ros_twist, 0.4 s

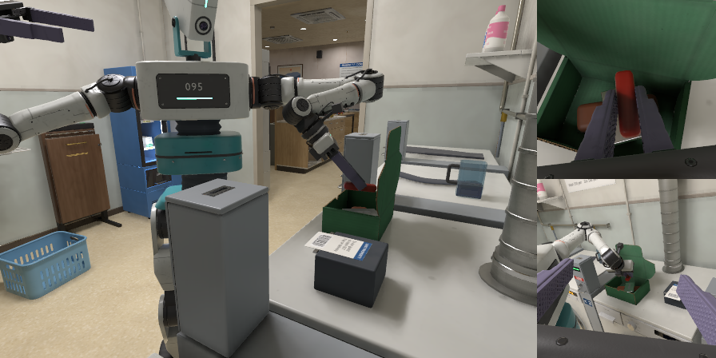R 356 -214 1343, 3 99 -15, 94 -8 -32, 128. L 341 433 984, 21 64 -74, 95 -32 -1, 23. Base. Camera 1065 62 1206, -95 16 -26, 17 99 -1

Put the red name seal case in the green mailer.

right_twist: {linear: {x: 0.000, y: 0.000, z: 0.000}, angular: {x: 0.00, y: 0.00, z: 0.00}}
right_gripper: {position: 0.128}
left_twist: {linear: {x: -0.023, y: 0.028, z: -0.053}, angular: {x: 0.13, y: -0.06, z: 0.00}}
left_gripper: {position: 0.000}
cmd_vel: {linear: {x: 0.000, y: 0.000}, angular: {z: 0.000}}
